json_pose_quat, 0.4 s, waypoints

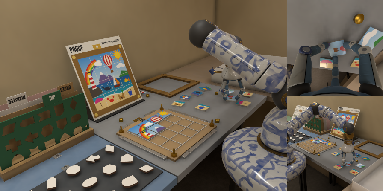R 414 -266 842, 0 0 -100, -17 -99 0, 46, tips 0 -28 147, 27 17 147, -28 17 147. Base. Camera -178 769 1321, 71 -59 -37, -66 -75 -6
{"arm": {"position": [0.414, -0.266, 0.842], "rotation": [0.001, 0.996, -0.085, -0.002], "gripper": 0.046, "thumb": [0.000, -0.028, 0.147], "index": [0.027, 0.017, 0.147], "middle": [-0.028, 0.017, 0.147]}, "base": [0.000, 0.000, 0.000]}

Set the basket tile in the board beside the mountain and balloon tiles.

{"arm": {"position": [0.414, -0.262, 0.854], "rotation": [0.001, 0.997, -0.079, -0.002], "gripper": 0.031, "thumb": [0.000, -0.021, 0.144], "index": [0.016, 0.010, 0.143], "middle": [-0.017, 0.010, 0.143]}}
